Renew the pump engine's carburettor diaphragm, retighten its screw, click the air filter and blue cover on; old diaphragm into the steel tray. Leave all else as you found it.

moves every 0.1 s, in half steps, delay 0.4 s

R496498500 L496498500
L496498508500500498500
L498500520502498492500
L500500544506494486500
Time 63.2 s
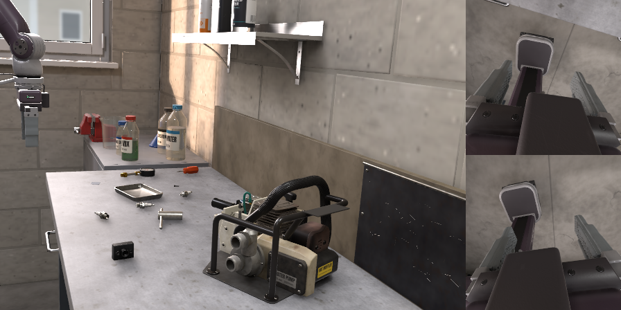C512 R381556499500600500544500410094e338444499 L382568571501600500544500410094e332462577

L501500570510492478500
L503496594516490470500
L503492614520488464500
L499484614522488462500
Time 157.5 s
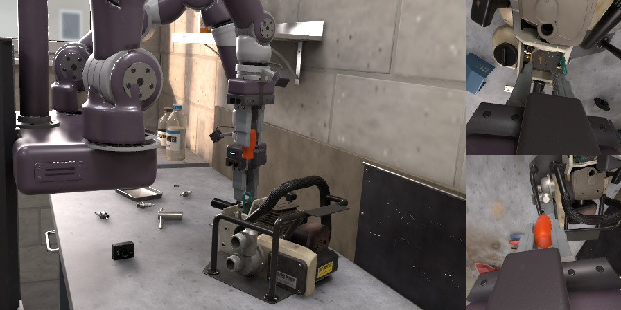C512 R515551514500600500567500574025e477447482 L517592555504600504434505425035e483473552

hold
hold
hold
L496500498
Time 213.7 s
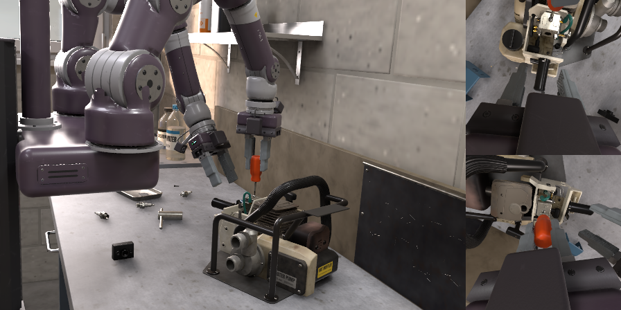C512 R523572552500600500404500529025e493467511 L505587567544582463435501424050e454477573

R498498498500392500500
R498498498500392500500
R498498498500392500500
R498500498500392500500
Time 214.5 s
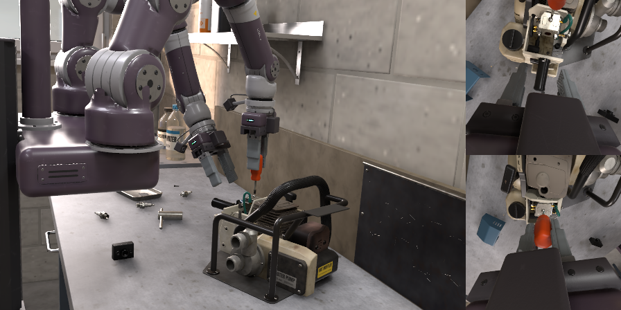C512 R523572551500600500474500403025e493467511 L505587567544582463435501424050e454477573

R498498498500392500500
R498498496500392500500
R498498496500392500500
R500498498500392500500
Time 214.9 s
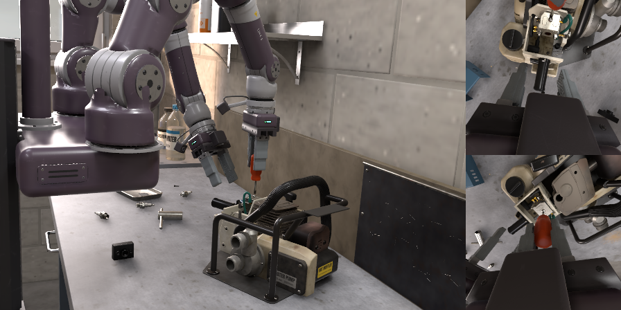C512 R523572551500600500553500415025e493467511 L505587567544582463435501424050e454477573

R500498498500392500500
R498498498500392500500
R498498498500392500500
R498498498500392498500
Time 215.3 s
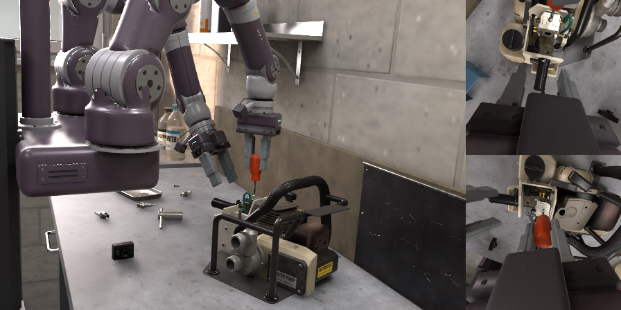C512 R523572551500600500598500482025e493467511 L505587567544582463435501424050e454477573

R498498498500392498500
R498498498500392500500
R500498498500392500500
R500498498500392500500
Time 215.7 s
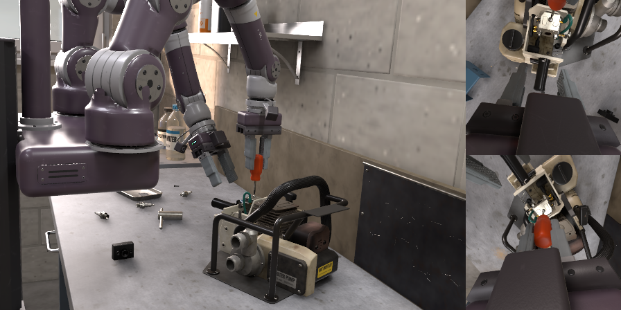C512 R523572551499600500580501560025e493467511 L505587567544582463435501424050e454477573

R498498498500392500500
R498498498500390500500
R498498498500398500500
R498504498500438500500
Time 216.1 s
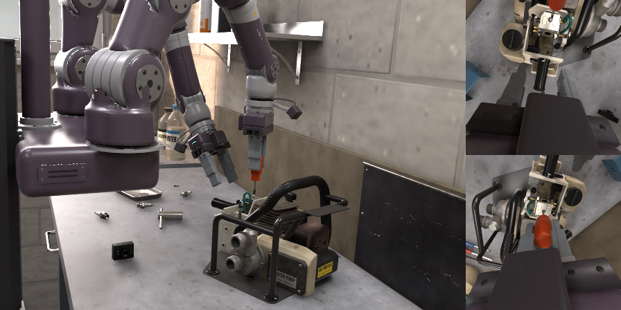C512 R523572551500600500510500599025e493467511 L505587567544582463435501424050e454477573

R498508498500486500500
R500506498502542500500
R500504498502588500500
R500504498500606500500
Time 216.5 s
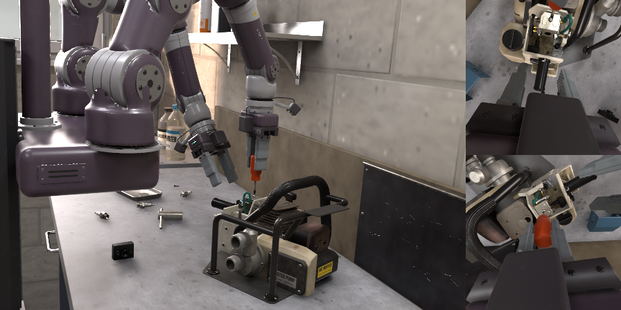C512 R523572551500600500439500579025e493467512 L505587567544582463435501424050e454477573

R500504498500610500500
R500504498500610500500
R500504496500612500500
R500504496500612498500
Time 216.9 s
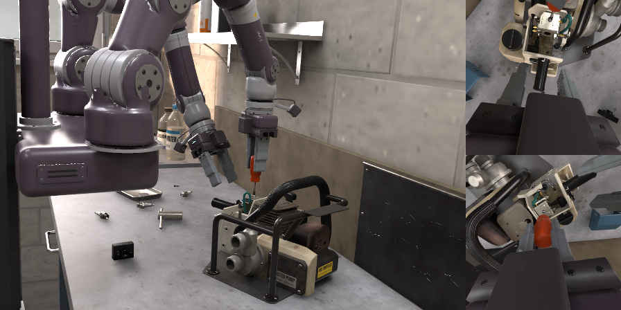C512 R523572551500600500474500597025e493467512 L504587567544582463435501424050e454477573

R498504496500612498500
R498504496500610500500
R500504496500610502500
R500504496500610502500
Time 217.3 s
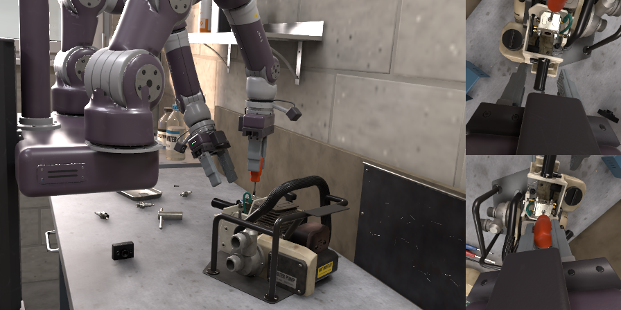C512 R523572552500600500554500584025e493467511 L505587567544582463435501424050e454477573

R498504496500612500500
R498504496500612500500
R498504496500610500500
R498504496500612502500
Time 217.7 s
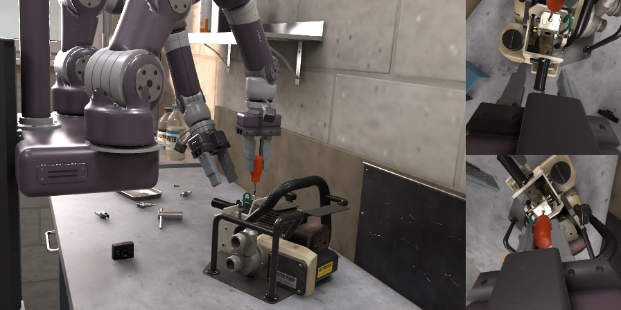C512 R523572552500600500598500518025e493467511 L505587567544582463435501424050e454477573

R498504496500610502500
R498504496500610502500
R496504496500612500500
R496504496500612500500
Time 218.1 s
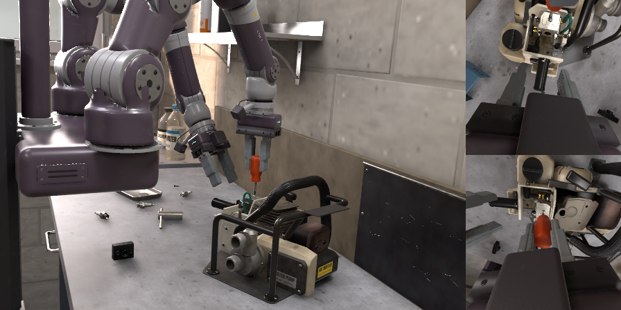C512 R523572552500600500580500440025e493467511 L505587567544582463435501424050e454477573

R496504496500612500500
R498504498502612502500
R498504498502610502500
R498504498502610500500
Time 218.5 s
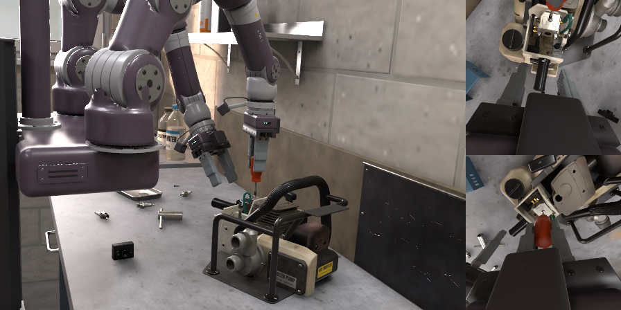C512 R523572551501600500510500400025e493467511 L505587567544582463435501424050e454477573

R498504498500610500500
R498504498500612500500
R498504498502612500500
R498504498502610500500
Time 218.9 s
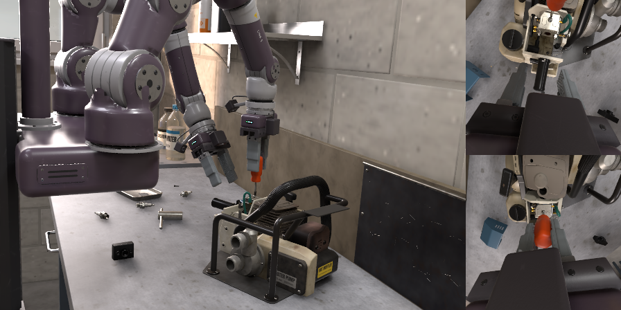C512 R523572551500600500433500425025e493467511 L505587567544582463435501424050e454477573

R498504498502604500500
R498504498500566500500
R498504498500524500500
hold
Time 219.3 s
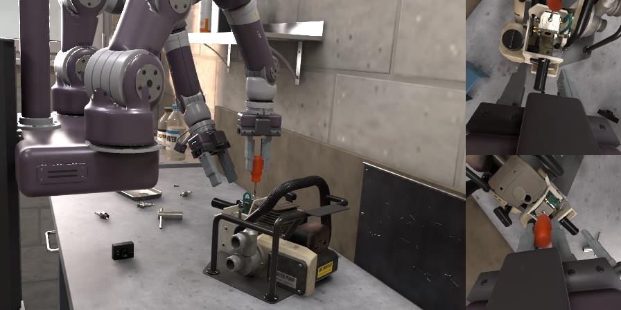C512 R523572551500600500400500499025e493468511 L505587567544582463435501424050e454477573

hold
R498498498
R498494498500494500500
R498492498500456500500
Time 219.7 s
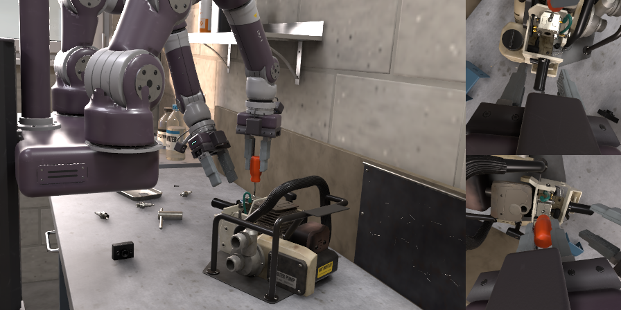C512 R523572551500600500407500537025e493468511 L505587567544582463435501424050e454477573

R498494498500414500500
R498498498500396500500
R498498498500392500500
R500498498500390500500
R500498498500392500500
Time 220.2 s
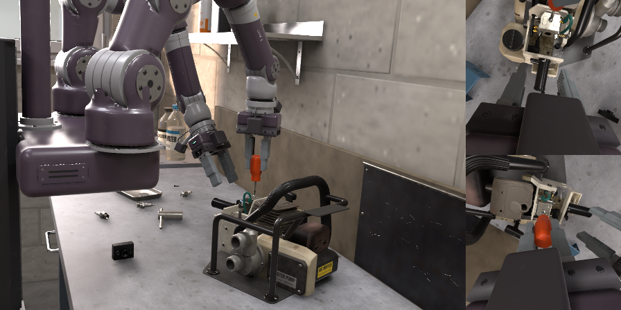C512 R523572551500600500401500514025e493467511 L505587567544582463435501424050e454477573

R498500498500392500500
R498498496500392500500
R498498496500392500500
R498498498500392500500
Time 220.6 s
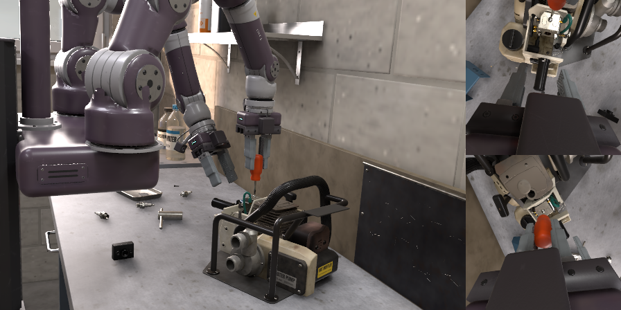C512 R523572552500600500423500437025e493467511 L505587567544582463435501424050e454477573

R498498498498392500500
R500498498498392500500
R500500498500392500500
R498498498500392500500
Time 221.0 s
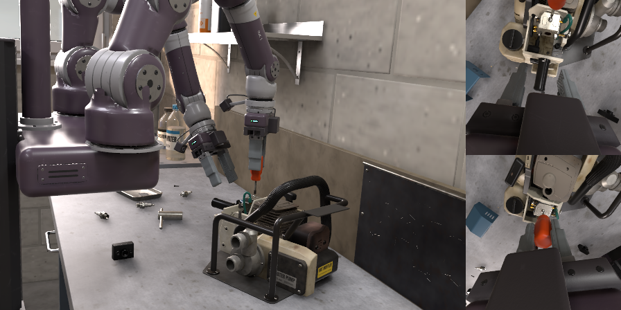C512 R523572551500600500494500400025e493467511 L505587567544582463435501424050e454477573

R498498498500390500500
R498498498500392500500
R498498498498392500500
R498498498498392500500
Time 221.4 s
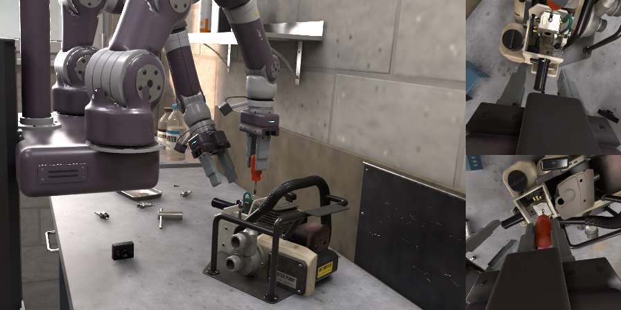C512 R523572551500600500569500427025e493467511 L505587567544582463435501424050e454477573

R498498498500392500500
R500498498500392500500
R500498496500392500500
R498498496500392500500
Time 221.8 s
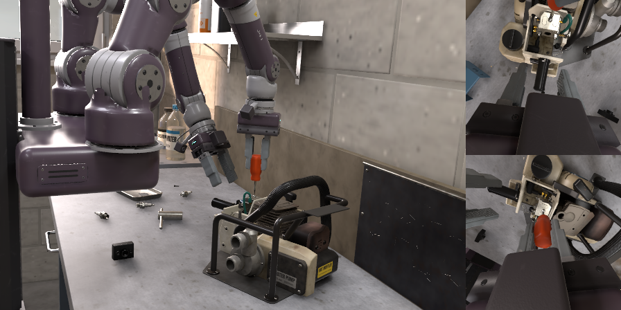C512 R523572551500600499600500502025e493467511 L505587567544582463435501424050e454477573

R498498498500392500500
R498498498500392500500
R498498498500392500500
R498498498502392500500
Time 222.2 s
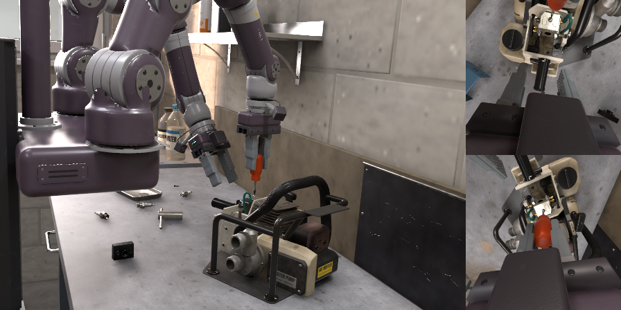C512 R523572551500600499567501575025e493467511 L505587567544582463435501424050e454477573

R500498498502392500500
R500500498500400500500
R498504498500436500500
R498508498500486500500
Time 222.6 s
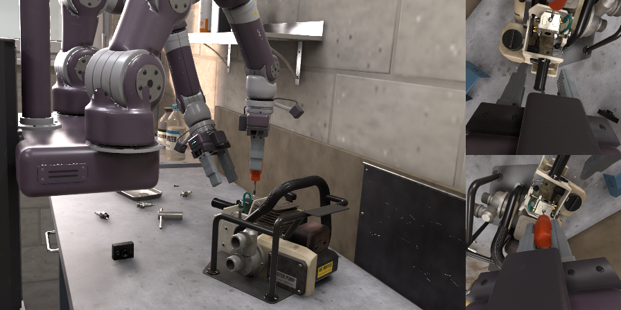C512 R523572551500600499490501599025e493467511 L505587567544582463435501424050e454477573

R498506498500542500500
R498504498500586500500
R498504498500606500500
R500504496500612500500
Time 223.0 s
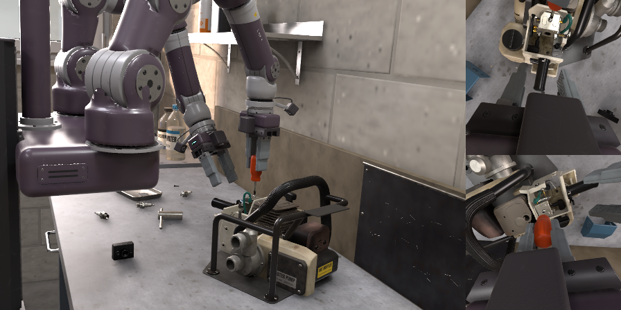C512 R523572551500600500437500578025e493467511 L505587567544582463435501424050e454477573

R500504496500612500500
R498504496500610500500
R498504496500610500500
R498504496500612500500
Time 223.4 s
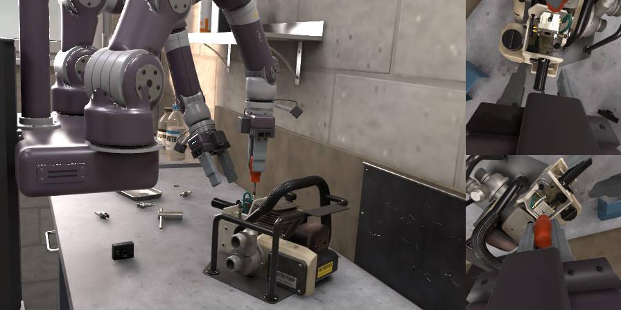C512 R523572552500600500495500600025e493468512 L505587567544582463435501424050e454477573

R498504496500612500500
R498504496500610500500
R498504496500610500500
R498504496500610500500
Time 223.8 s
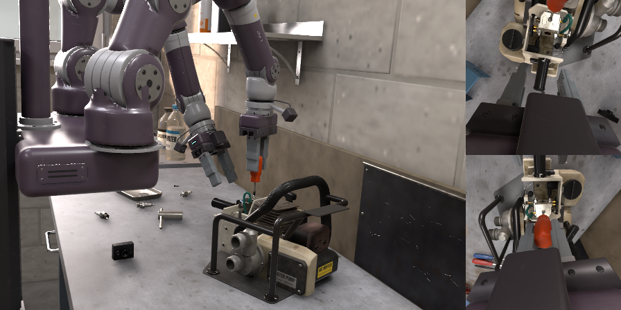C512 R523572552500600500570500571025e493468511 L505587567544582463435501424050e454477573

R498504496500610502500
R498504496500610502500
R498504496500612502500
R498504496500610500500
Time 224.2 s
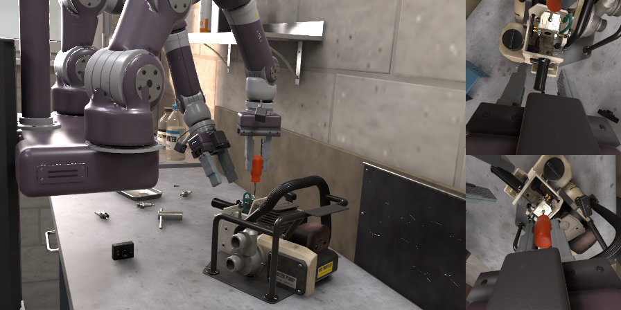C512 R523573552500600500600500496025e493467511 L505587567544582463435501424050e454477573

R496504496500612500500
R496504496500610500500
R498504496500610502500
R498504496502610502500
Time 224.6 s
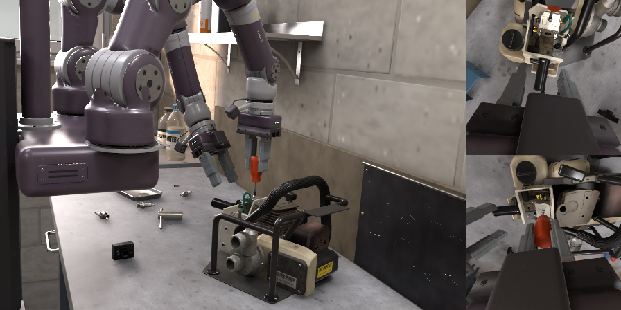C512 R523573552500600500565500424025e493468511 L505587567544582463435501424050e454477573

R496504496502610500500
R496504498500612500500
R498504498500612502500
R498504498502610502500
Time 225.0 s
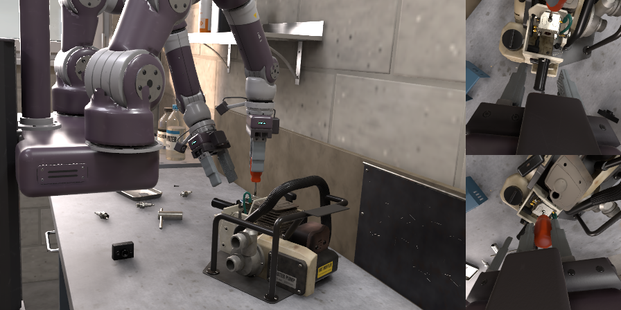C512 R523573552500600500489500401025e493468511 L505587567544582463435501424050e454477573

R498504498502610500500
R498504498500610500500
R498504498500610500500
R498504498500604500500
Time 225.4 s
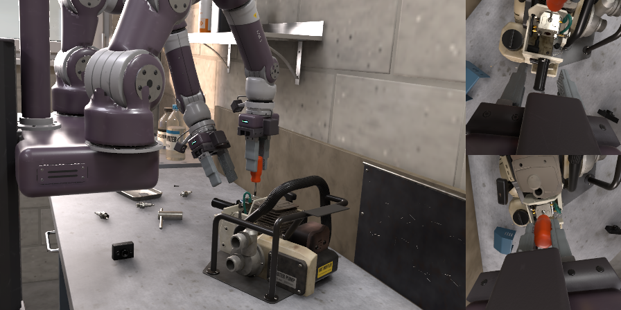C512 R523573551500600500419500442025e493468511 L505587567544582463435501424050e454477573

R498504498500566500500
hold
hold
R498504498502502498500
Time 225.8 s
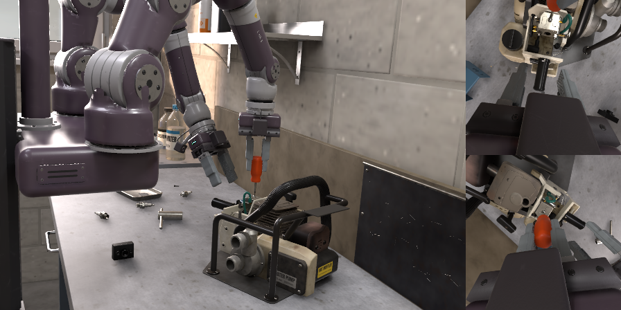C512 R523573551500600500402500519025e493468512 L505587567544582463435501424050e454477573

hold
hold
R498498498
R498494498500494500500
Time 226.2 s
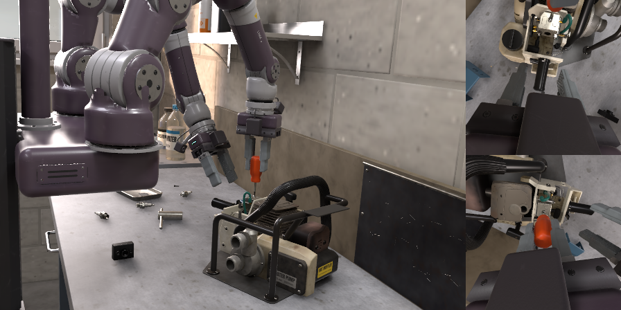C512 R523573551500600500407500537025e493468511 L505587567544582463435501424050e454477573

R498492498500456500500
R498494498500414500500
R498498498500394500500
R500498498500392500500
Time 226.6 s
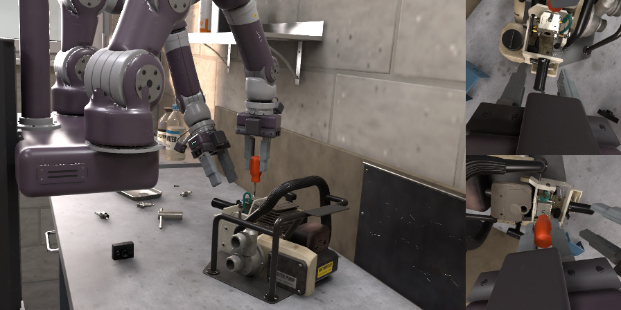C512 R523572551501600500407500537025e493467511 L505587567544582463435501424050e454477573

R500498498500392500500
R498498498500392500500
R498498498498392500500
R498498498498392500500
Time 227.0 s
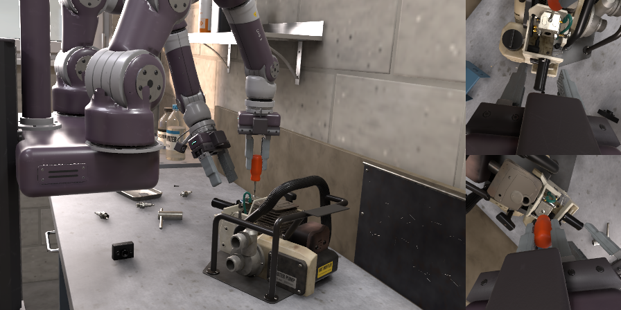C512 R523572551500600500404501474025e493467511 L505587567544582463435501424050e454477573

R498498498500392500500
R498500496500392502500
R498498496500392500500
R500498498500390500500
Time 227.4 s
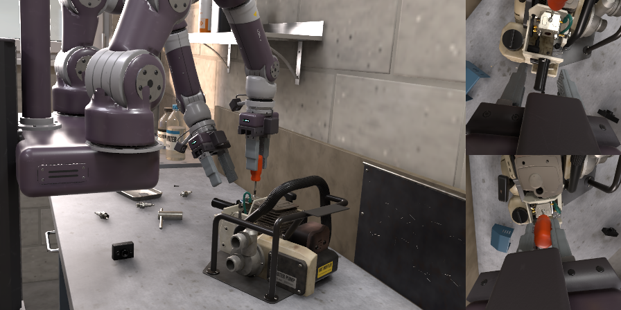C512 R523572552500600500454500411025e493467511 L505587567544582463435501424050e454477573

R498498498498392500500
R498498498500392500500
R498498498500392500500
R498498496500392500500
